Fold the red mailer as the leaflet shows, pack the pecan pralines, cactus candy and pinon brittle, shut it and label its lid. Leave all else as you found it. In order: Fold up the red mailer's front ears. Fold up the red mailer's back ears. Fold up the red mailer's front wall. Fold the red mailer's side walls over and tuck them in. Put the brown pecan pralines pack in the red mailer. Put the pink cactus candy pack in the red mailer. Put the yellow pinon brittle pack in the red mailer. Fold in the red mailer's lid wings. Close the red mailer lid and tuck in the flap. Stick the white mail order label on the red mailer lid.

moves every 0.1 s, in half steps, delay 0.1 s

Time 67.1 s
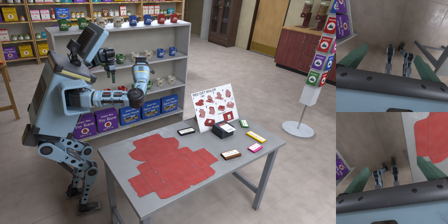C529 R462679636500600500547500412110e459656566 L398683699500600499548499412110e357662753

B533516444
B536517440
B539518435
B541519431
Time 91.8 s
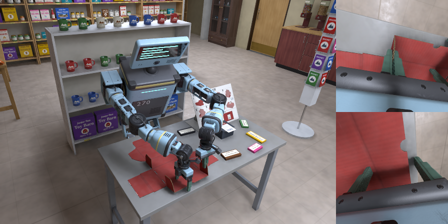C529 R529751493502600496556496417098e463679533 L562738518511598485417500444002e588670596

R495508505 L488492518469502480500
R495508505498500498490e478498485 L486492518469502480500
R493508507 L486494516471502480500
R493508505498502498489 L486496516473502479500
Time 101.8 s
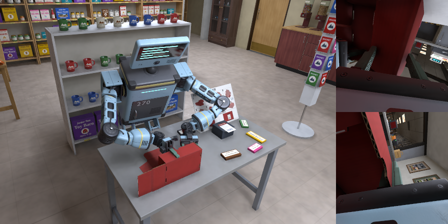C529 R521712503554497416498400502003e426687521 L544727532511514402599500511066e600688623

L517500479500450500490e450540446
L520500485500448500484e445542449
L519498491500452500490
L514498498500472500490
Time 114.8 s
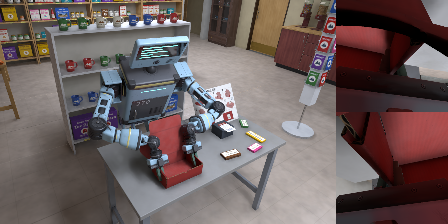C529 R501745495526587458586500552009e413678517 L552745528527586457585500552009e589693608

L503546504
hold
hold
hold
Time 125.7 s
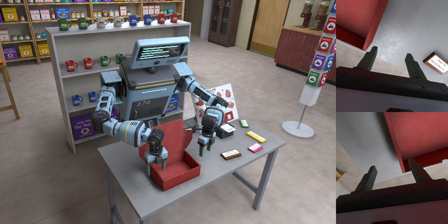C529 R490724488500600500591500541074e418664515 L566724533500600501563499577073e592681604

R424494462500542500500e442494502 L603506563500440500500
R424496462500542500500e446494503 L604508565500440500500
R426498460500542500500 L604510565500440500500
R426500458500542500500 L603508563500440500500
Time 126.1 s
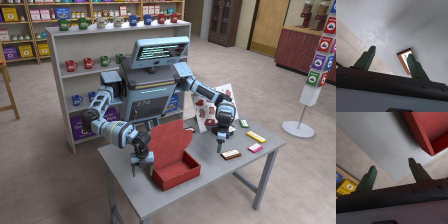C529 R471722478500600500600500505074e402663516 L592725548500600501515499599073e604681625

R428508457500542502500 L601508563500440500500
R429510455500542502500 L604508565500440500500
R436512460500538500500 L595508558500446500500e515484552
R460508475500524500500 L559504536500466500500
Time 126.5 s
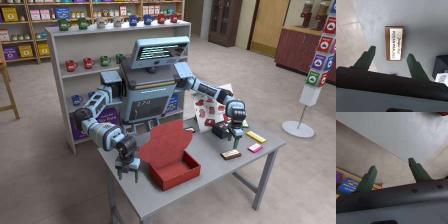C529 R455724469500600500596500473074e395664517 L615727562499600500469499595073e608679639

R487502492
hold
hold
L500500500
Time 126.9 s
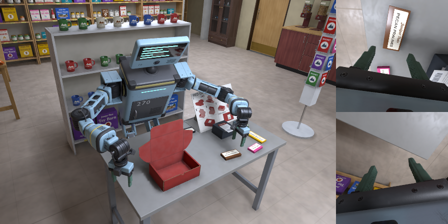C529 R451725467500600500594500467074e394664517 L620727565499600500460499592073e608678640

hold
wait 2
R500500502
hold
R500500500
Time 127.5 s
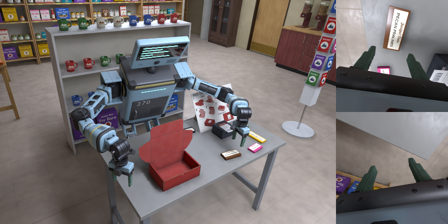C529 R451724467500600500594500467074e394664518 L620727565500600500460499592073e608678640

hold
Le502494500
Le506480501
L500500500e508470503
Le508466501
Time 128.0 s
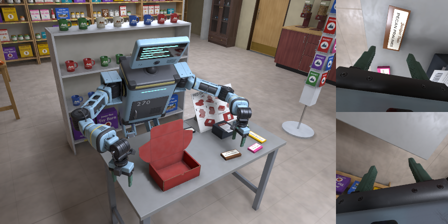C529 R451725467500600500594500467074e394664517 L620727565500600501460499592073e609676641

Le508464499
Le506468499
Le506468497
Le504472499
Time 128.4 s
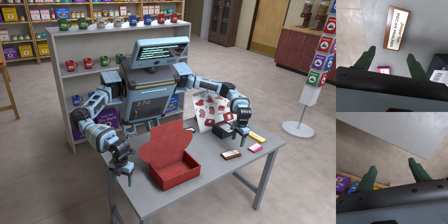C529 R451724467500600500594500467074e394664517 L620727564500600501461499592073e611669641

Le503472496
L498500500e503468494
Le503462494
Le501468494
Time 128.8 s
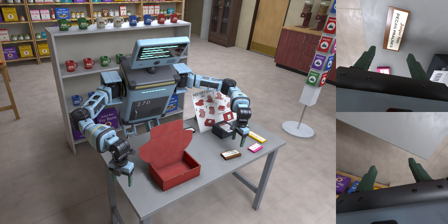C529 R451725467500600500594500467074e394664517 L620728564500600501460499592073e611663640

L500500500500500502500e499470494
Le499470492
L500502500e499470494
Le499468490
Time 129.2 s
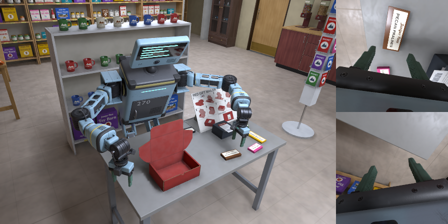C529 R451724467500600500594500467074e394663518 L620727564499600501460499592073e611656639

Le499474490
Re498492500
hold
hold
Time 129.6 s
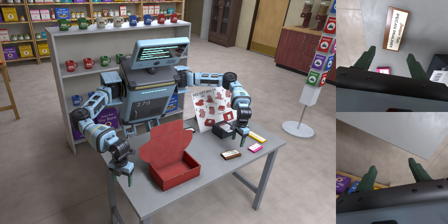C529 R451724467500600500594500467074e394664517 L620727564499600500461499592073e611650638

hold
hold
L485534494494496513500
L470570490487494526500
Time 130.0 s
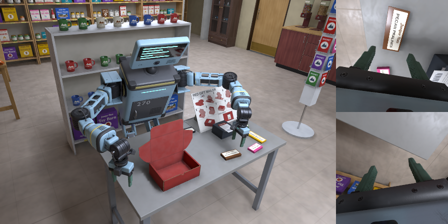C529 R451724467500600500594500467074e394663517 L619730564495600499460499591073e611652638

L473588492489496526500
L479584493491496519500
L485568494
L494544497498500502500e496516486
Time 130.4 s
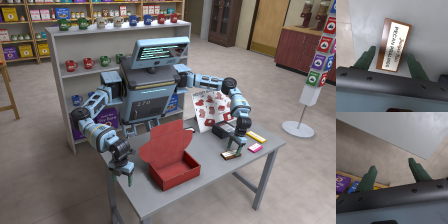C529 R451724467500600500594500467074e394663517 L614747563481598492457499590073e611660636

L498522498
hold
hold
L502498500500500500496
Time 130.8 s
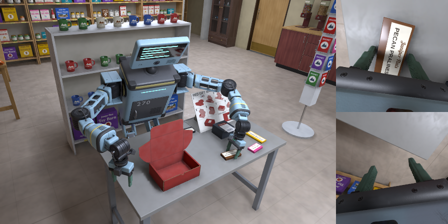C529 R451724467500600500594500467074e394663517 L613751562481598492457499590073e610662634

hold
L500500500500500500496
hold
L500500500500500500496
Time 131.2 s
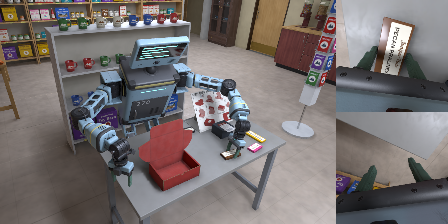C529 R451724467500600500594500467074e394663517 L614751562481598492457499590065e610662634

hold
L500500500500500500496
hold
L500500500500500500496
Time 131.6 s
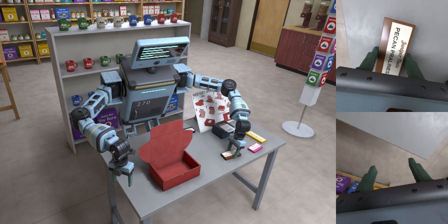C529 R451724467500600500594500467074e394663517 L614751562481598492457499590059e610662634

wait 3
L487452492
L470406484
L443408469500498500500e500456498
L419440454e494468471
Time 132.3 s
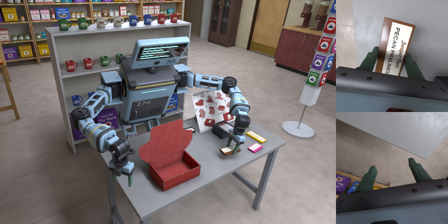C529 R451724467500600500594500467074e394663517 L609738560481598492457499590059e611658636

L406460444500498502500e490480455
L399470443500496502500e484482444
L399470441500496500500e480478438
L399472443500496500500e477486436
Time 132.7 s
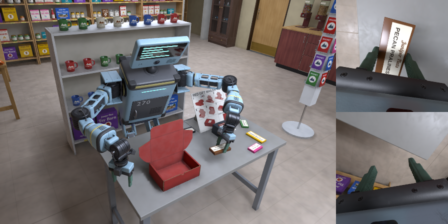C529 R451724467500600500594500467074e394663517 L588729548481598491454499589059e608652628

L400476445e473488437
L399472441498496502500e467484432
L397478441e458482425
L397488443500496500500
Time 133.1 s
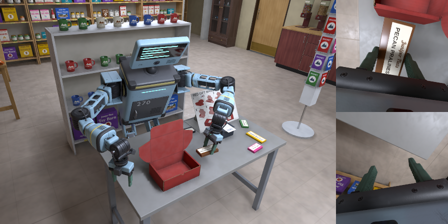C529 R451724467500600500594500467074e394663517 L562724534481598491452499588059e599648608

L399494441500496500500
L397500441500496500500
L399502441e431504425
L401506443500496500500e426504429
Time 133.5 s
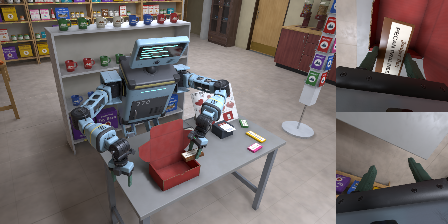C529 R451725467500600500594500467074e394663517 L542723523482598491449499586059e590648596

L414532449e432522443
L432566459498498500500e439542454
L463596479e458558469
L489606493e476564485
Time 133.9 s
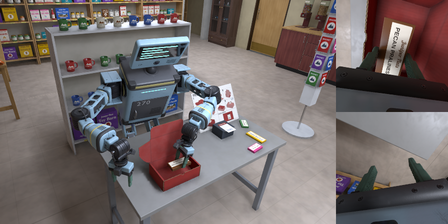C529 R451724467500600500594500467074e394663517 L524736512482598490448499585059e571657581

L502586500e487552496
L504554501e494532501
L502524500e496514501
hold
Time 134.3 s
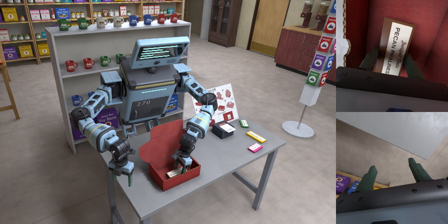C529 R451724467500600500594500467074e394663517 L524749513482598490448499585059e569664580

hold
hold
L502500502500500500515
hold
L500500500
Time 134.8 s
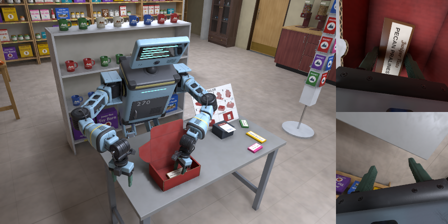C529 R451724467500600500594500467074e394663517 L524750512482598490448499585074e569665580

hold
L500472500
L500420500
L511388507e530430516
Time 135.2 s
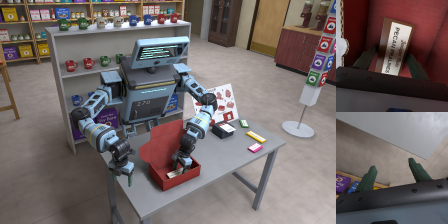C529 R451725467500600500594500467074e394663517 L524745512482598490448499585074e571660581

L529390518e540428527
L559418532502498500500e552442539
L589460546
L606490556504498497500
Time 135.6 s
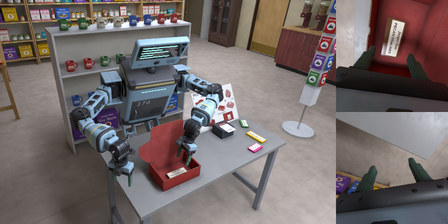C529 R451724467500600500594500467074e394663517 L534724517482598490447499585074e583648589

L611498560e568490572
L609498560502498498500
L611500560502496498500
L611502560e548498574
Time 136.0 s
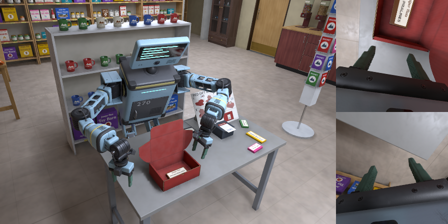C529 R451725467500600500594500467074e394663517 L558723530484598491446499584074e598647606

L613506559504498497500
L611504558
L609508560502498498500
L613504559501498496500e525502567
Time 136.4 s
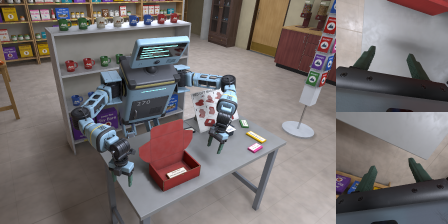C529 R451725467500600500594500467074e394663517 L580724542485599492444498583074e605648618

L613504559501498496500
L611504558501498496500
L609506560504496497500
L611504558502496498500e510506541
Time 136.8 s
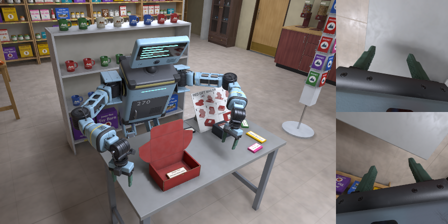C529 R451725467500600500594500467074e394663517 L608725556488599493443499582074e611650636

L611504560502498498500e507506535
L611502558501498496500e504510532
L611504558501498496500e503508520
L611506560501498496500e501506510
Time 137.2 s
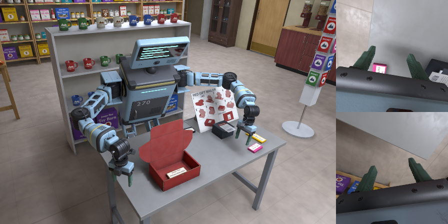C529 R451724467500600500594500467074e394663517 L633726569490599494441499581074e612652643

L613504559502498498500
L602504555502498498500
L589506546503498496500
L580504540
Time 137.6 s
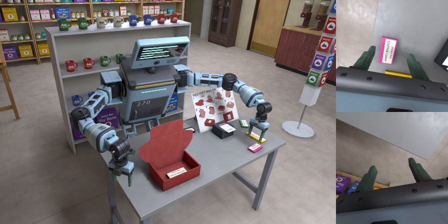C529 R451724467500600500594500467074e394663517 L657727582491599495440499580074e611656640

L554502529502498498500
L524502511
hold
hold
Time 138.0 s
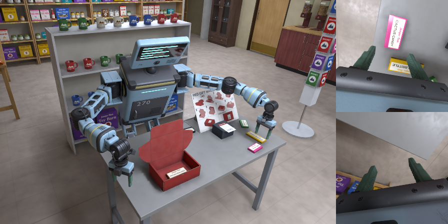C529 R451724467500600500594500467074e394663517 L666727586492600496439498579074e611658635

L498506498
L485538494500498500500
L472572488500494500500e501518504
L472590486
